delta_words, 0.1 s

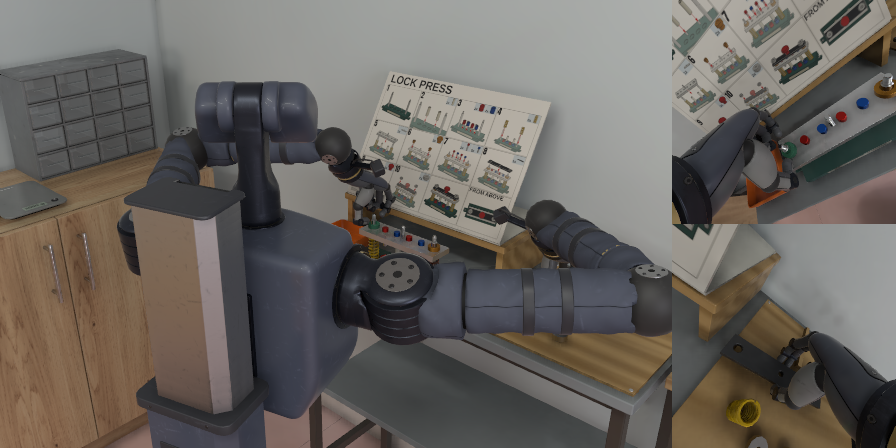R 418 722 1237, 0 100 0, 70 0 72, 36, tips 15 21 124, 24 72 125, 7 73 125, -10 42 56, -22 41 51. L 71 655 1433, 0 100 0, -70 0 -72, 23, tips 17 -21 106, 17 -73 107, 6 -43 74, -10 -40 66, -21 -39 60. Base. Camera 1561, -1 42 91, 100 1 0

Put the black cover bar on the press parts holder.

R left 1 up 18 near 1 tipaway 0 open 8t500496500i500503500m500503500r500500503l500500503 L down 13 close 1t500500500i500500500m500500500r500500500l501500500 B500500500
